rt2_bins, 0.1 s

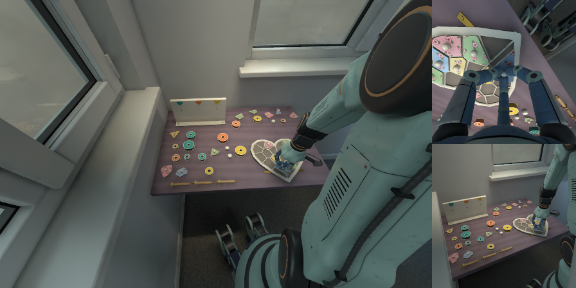R 245 -212 58, 1 0 -100, 0 100 0, 7, tips 0 -11 146, 10 6 146, -11 6 146. Base. Camera 52 184 632, 57 -21 -79, -35 -94 0

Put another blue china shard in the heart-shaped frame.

0 127 128 126 128 128 128 255 128 128 128 128 128 128 128 128 128 128 128 128
